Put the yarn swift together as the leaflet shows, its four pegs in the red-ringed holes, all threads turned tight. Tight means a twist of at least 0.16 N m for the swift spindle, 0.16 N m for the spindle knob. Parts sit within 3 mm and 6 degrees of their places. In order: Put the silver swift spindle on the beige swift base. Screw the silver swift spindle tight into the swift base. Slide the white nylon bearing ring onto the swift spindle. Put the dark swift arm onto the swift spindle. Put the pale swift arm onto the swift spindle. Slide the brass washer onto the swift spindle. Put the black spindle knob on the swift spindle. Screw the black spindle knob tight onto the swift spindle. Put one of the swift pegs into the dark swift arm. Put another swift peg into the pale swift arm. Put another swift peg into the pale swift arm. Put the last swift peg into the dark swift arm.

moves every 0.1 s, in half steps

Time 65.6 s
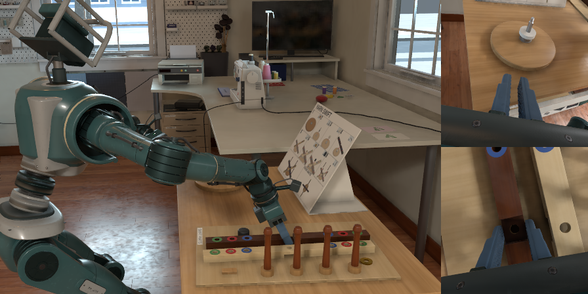C517 R541654537542591503508500400032e470579483 L457637675581553474470500405012e340629694

hold
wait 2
R500478500
R498452500
R496424504
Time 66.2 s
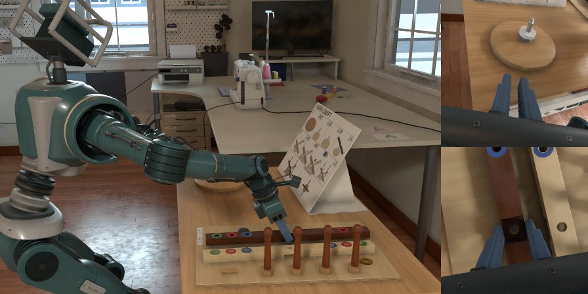C517 R541652537542591503508500400032e469578482 L457638675581553474470500405012e340629694

R491410511
R476422528500490500500
R462444546500478500500
R447470563500468500500
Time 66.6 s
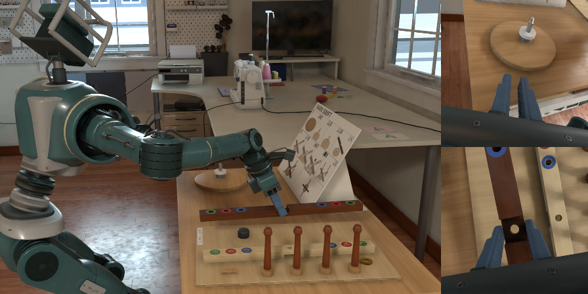C517 R535634542542591506516499401032e467575480 L457637675581553474470500405012e340629694

R438488574500464500500
R435496582500464500500
R437498586500464500500
R444496587500462500500
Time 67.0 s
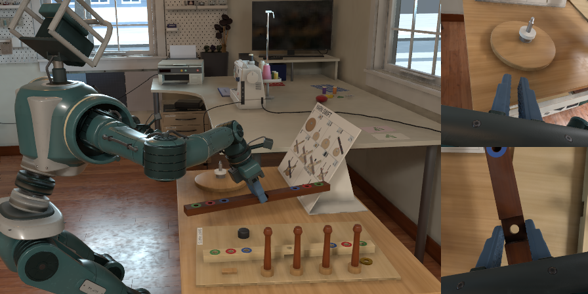C517 R522632559539591517541499409032e469577482 L457638675581553474470500405012e340629694

R448494589500462500500
R454492592500462500500e544526540
R460492594502464500500e546522546
R464490596502464500500
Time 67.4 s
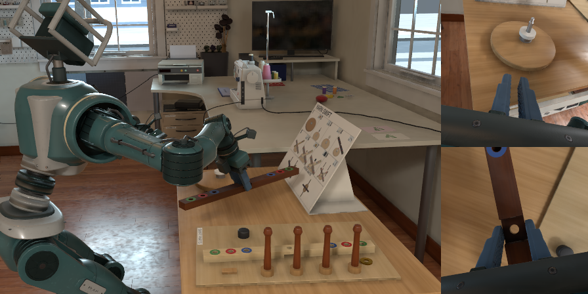C517 R512631579533591527565499424032e478583491 L457637675581553474470500405012e340628693

R464490596500462500500
R465488598500462500500
R465488598500464500500
R465488598502464500500
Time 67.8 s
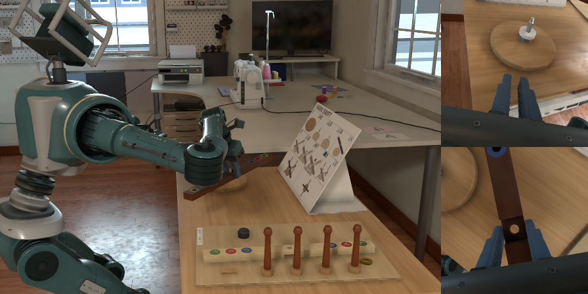C517 R505629599524591535583499445032e488589506 L457637675581553474470500405012e340628694

R464488596502464500500e535510579
R464490596500464500500
R464488596500462500500
R464490594500462500500
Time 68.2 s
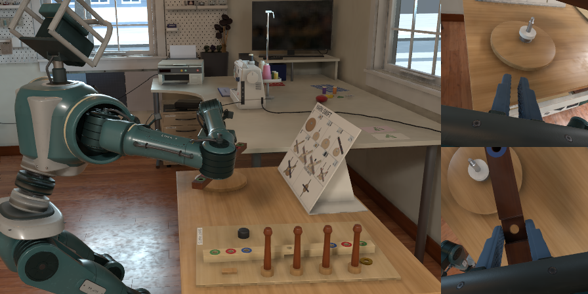C517 R497627620513591540595500470032e495591525 L457638675581553474470500405012e340629694

R466488593502464500500
R464490594502464500500
R467494585500466500500
R474508567500474500500
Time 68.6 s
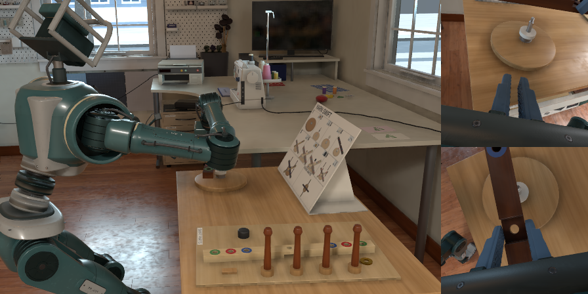C517 R490625640502591542600500497032e498592544 L457638675581553474470500405012e340629694

R482522546502482500500
R492530525502490500500
R497528510
R498516502
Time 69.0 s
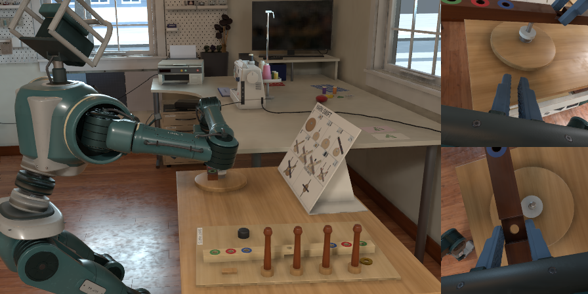C517 R487631646498591542600500506032e497595550 L457638675581553474470500405012e340629694

hold
hold
hold
hold
R513502513
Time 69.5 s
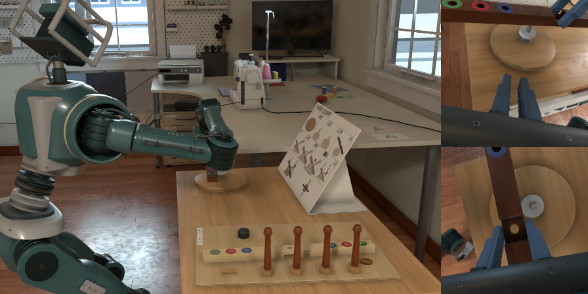C517 R487631647498591542600500505032e497595550 L457638675581553474470500405012e340629694

R526504526
R533504533
R533504533
R524508526
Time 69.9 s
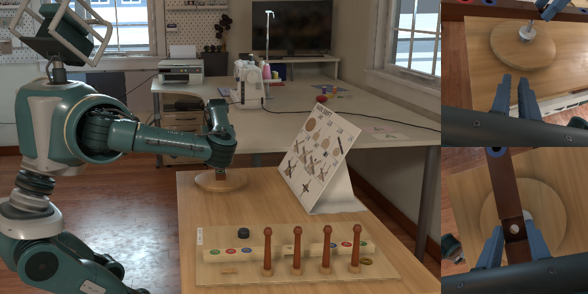C517 R494633653498591542600500506032e496595556 L457638675581553474470500405012e340629694

R516514517
R507518507
R502520502
R500520500
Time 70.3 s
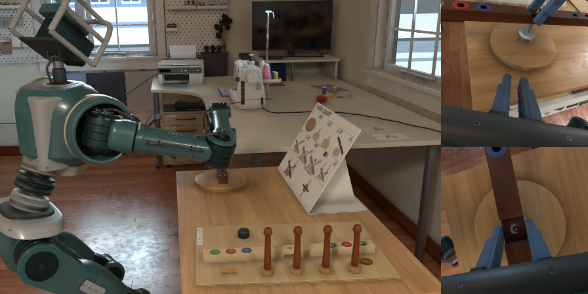C517 R496637655498590543600500505032e495597557 L457638675581553474470500405012e340629694

R500520500
R500522500
R500528498498500500500
R498534500
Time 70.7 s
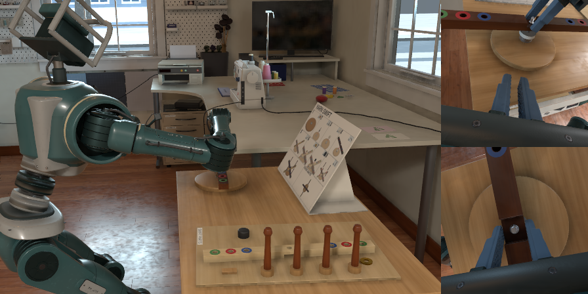C517 R496641655498591542600499505032e495599557 L457638675581553474470500405012e340629694

R498520500
hold
R498504500
R498500500
hold
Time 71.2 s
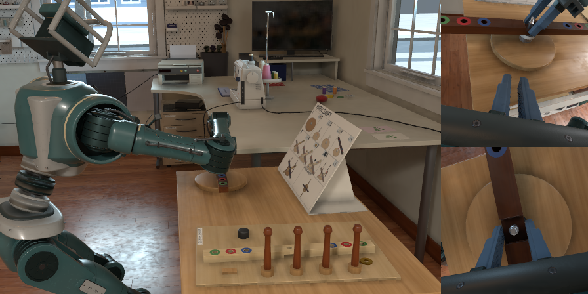C517 R496644655498591542600499505032e494600557 L457638675581553474470500405012e340629694

R498500500500500500514
hold
hold
hold
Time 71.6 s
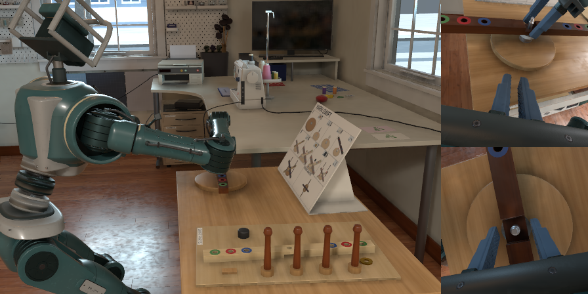C517 R496644655498591542600499505046e494600557 L457637675581553474470500405012e340629694

R502496500
R502478500
R502456498500502500504
R505438486500504500500
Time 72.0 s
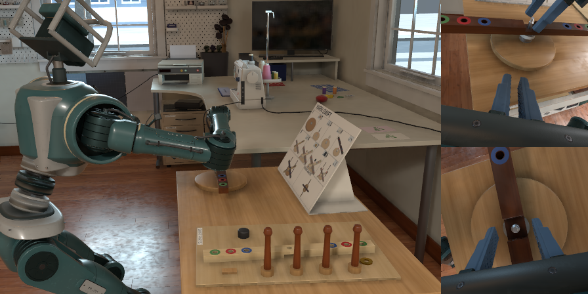C517 R496638655499591542600499504050e495598557 L457638675581553474470500405012e340629694

R513434467500508500500
R525456440500520500500
R533486419500530500500
R540506404500534500500
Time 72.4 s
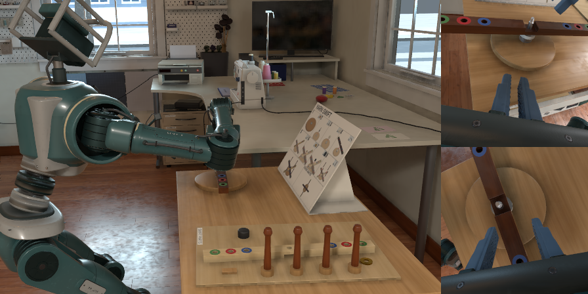C517 R501630641506591542599499488050e497594546 L457638675581553474470500405012e340629694

R539512400500534502500
R539514398500534502500
R539514398500534500500
R537514400500534500500
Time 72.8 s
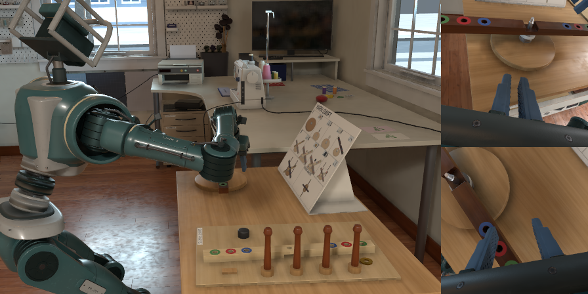C517 R510633619516590540593500463050e495594525 L457637675581553474470500405012e340629694

R537514398500534500500
R535514396500534500500e470476414
R531514395498534500500e466472417
R527512395498534500500
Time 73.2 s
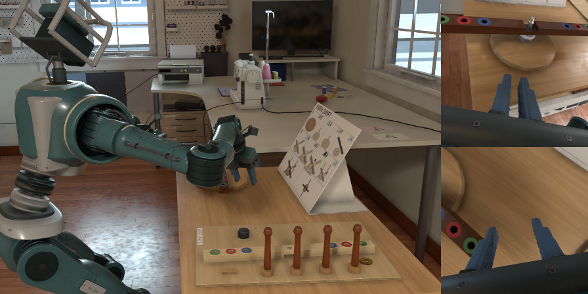C517 R517636596526591534581499441050e488590506 L457638675581553474470500405012e340629694

R525514397500534500500
R523512396500536500500
R519512398500536500500
R517512398500536500500
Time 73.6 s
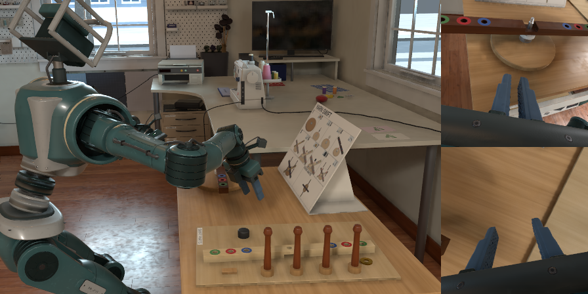C517 R521639574534590526562500422050e478584491 L457637675581553474470500405012e340629694

R515514396500538500500
R511514397500536500500
R509512395500536500500
R507512397498536500500
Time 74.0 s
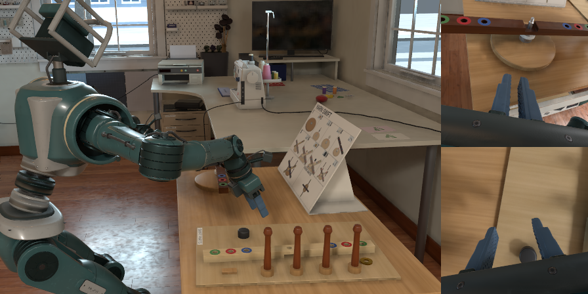C517 R523641555539590518542500409050e467576480 L457637675581553474470500405012e340629694

R507512397498538500500
R505512397500536500500
R505512399500534500500
R504512409500524500500
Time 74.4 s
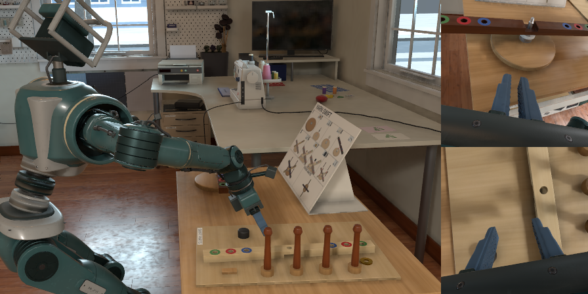C517 R524644531542590505514500401050e456568475 L457637675581553474470500405012e340629694

R506508427500514500500
R503506446
R501504464
R500502482
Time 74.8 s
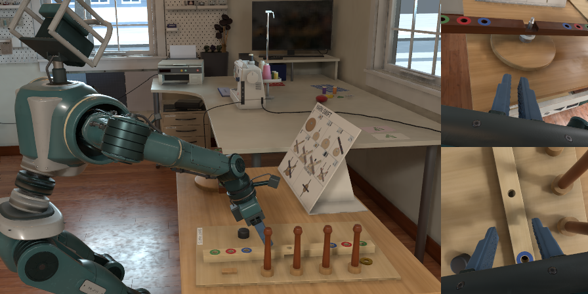C517 R525645520542590504510500400050e451564473 L457637675581553474470500405012e340629694

hold
hold
R508516501
R514530501500502500500
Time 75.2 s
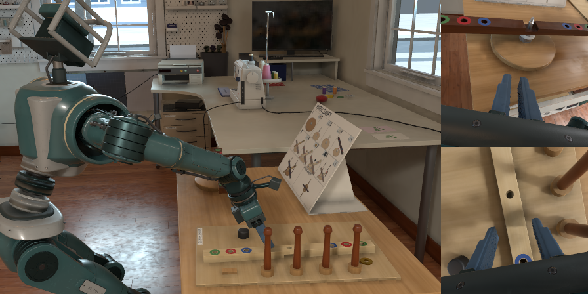C517 R526647520543590504510500400050e451564473 L457637675581553474470500405012e340629694

R516534501
R514530501
R512524501
R508518501
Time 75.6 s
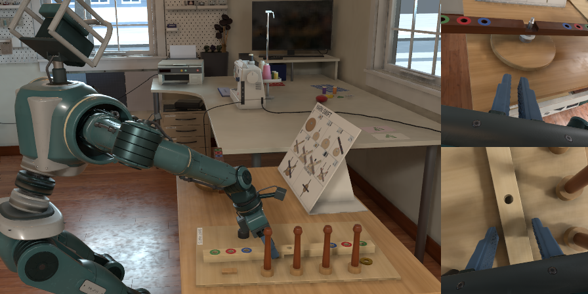C517 R529653520542590504509500400050e456567475 L457637675581553474470500405012e340629694

hold
R502502500
hold
R500500500500500500460
R500500500500500500460
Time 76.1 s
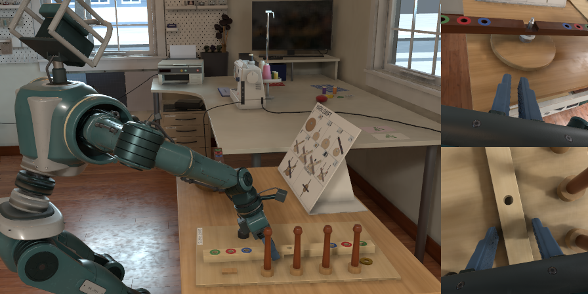C517 R529654520542590504509500400046e456568475 L457637675581553474470500405012e340629694

R500500500500500500460
R500500500500500500463
hold
hold
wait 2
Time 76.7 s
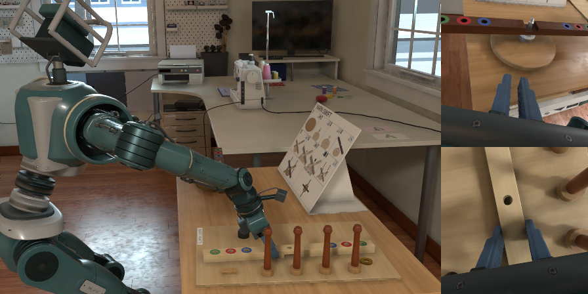C517 R529654520542591503509500400032e456568475 L457637675581553474470500405012e340629694

R500478500
R498454502e481492492
R491430513e475492488
R479424530
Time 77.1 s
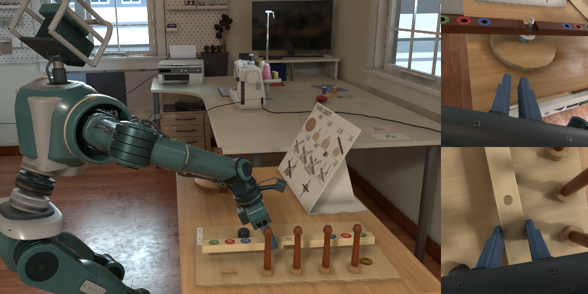C517 R528646521542591503509500400032e453567474 L457637675581553474470500405012e340628694

R463444554
R448472575
R444488587
R442492588
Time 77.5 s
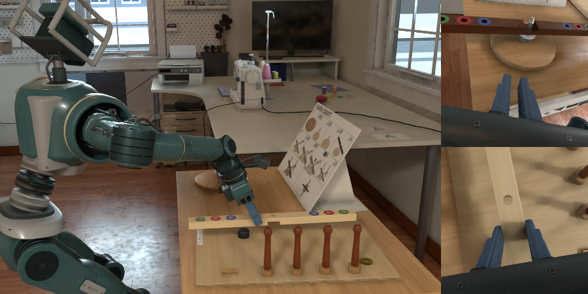C517 R518637536542591503509499400032e455568474 L457638675581553474470500405012e340628693

R440494588500502500500
R440494590
R442496592
R444494591
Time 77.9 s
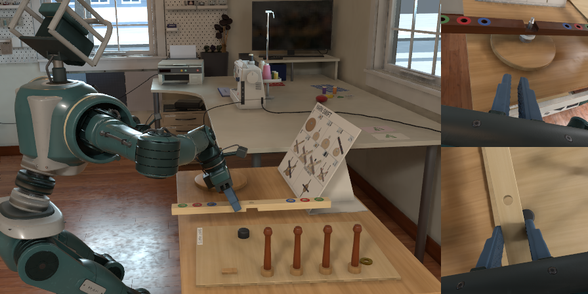C517 R506636555542591502508499400032e467576481 L457637675581553474470500405012e340628693

R448494595502500500500
R452494597
R459494598
R463494600e569556622
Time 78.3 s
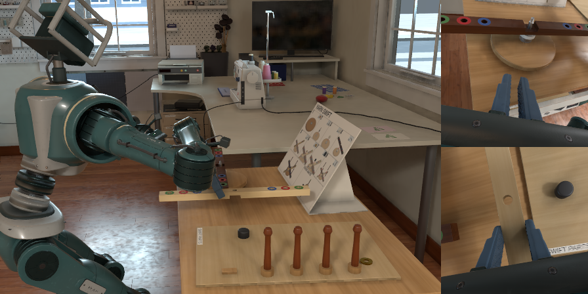C517 R495635575542591503507500400032e484590500 L457637675581553474470500405012e340628693

R465494604500500500500e562540631
R469492605e552514632
R475494605502500498500e540486629
R481494604e529466622
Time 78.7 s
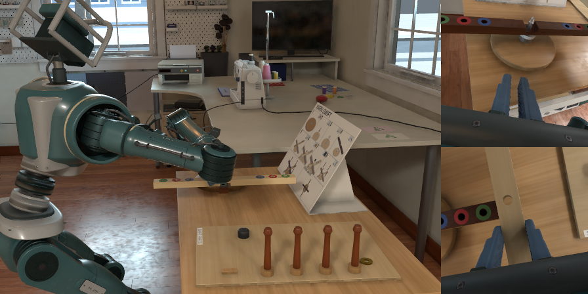C517 R489634597543590502506499400032e496594528 L457637675581553474470500405012e340629694

R487492606e520450615
R491492605e510442610
R494492607e500438608
R495492605e489456603
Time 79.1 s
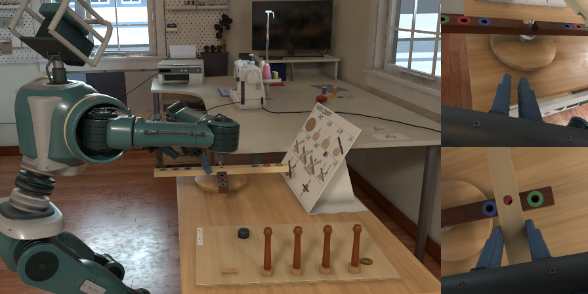C517 R487633620543590502506499400032e498582552 L457638675581553474470500405012e340629694

R495492605502502500500
R495492601
R496494589
R497494575
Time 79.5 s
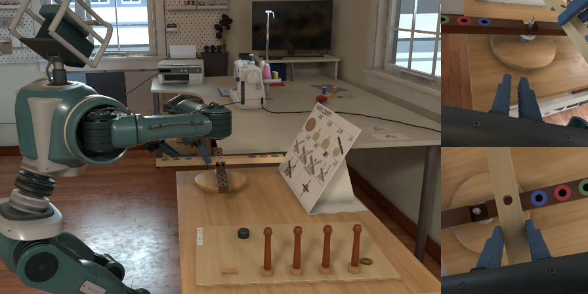C517 R486632641542591502505499400032e494580571 L457637675581553474470500405012e340629694

R497496554
R499496536
R499498516
hold
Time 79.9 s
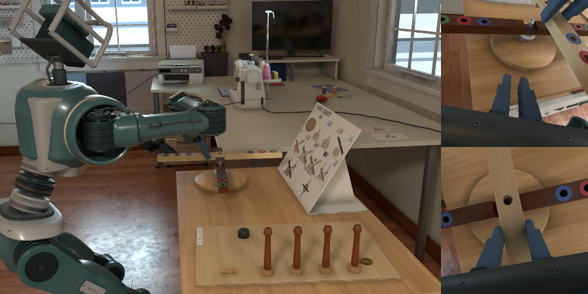C517 R486631649543590502505500400032e490580579 L457638675581553474470500405012e340629694

R500500500
hold
R500500502498500498500
R499504514
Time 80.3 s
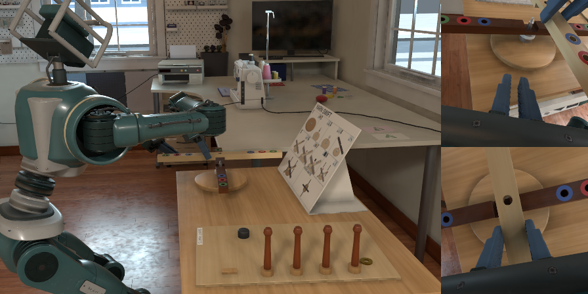C517 R486631650543590502505500400032e490580579 L457638675581553474470500405012e340629694

R500510526
R500516524
R499518514
R500518504
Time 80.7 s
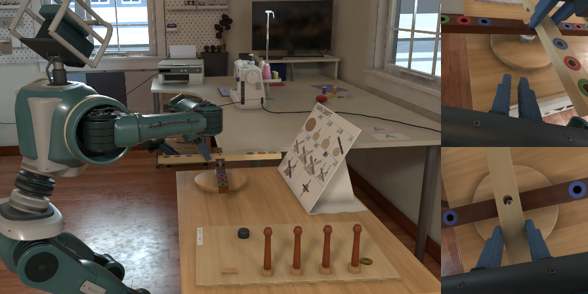C517 R486634654543590501505499400032e488581583 L457638675581553474470500405012e340629694

R500520500
R500520500
R500520500
R500520500
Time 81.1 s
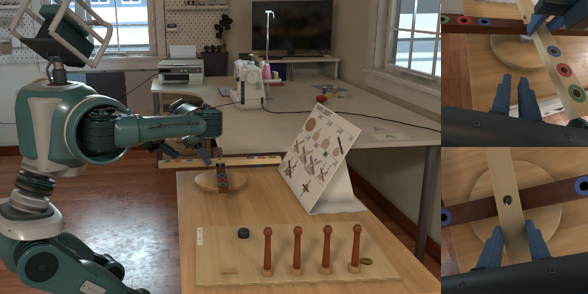C517 R486639654543590502505499400032e488584583 L457638675581553474470500405012e340629694

R500520500
R500520500
R500518500
R500510500
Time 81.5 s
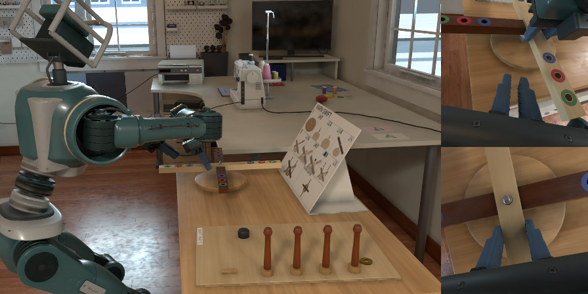C517 R486643654543590502505499400032e488586583 L457638675581553474470500405012e340629694

hold
hold
R500500500500500500514
hold
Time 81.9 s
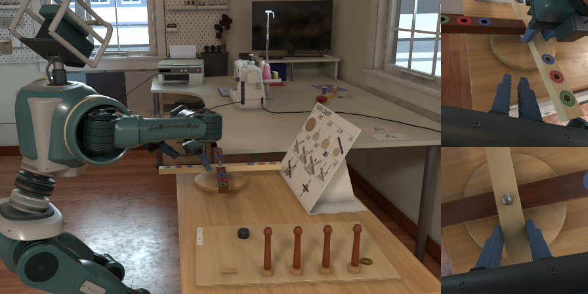C517 R486644654543590502505499400038e488586583 L457637675581553474470500405012e340629694

hold
hold
R500496500
R498478500
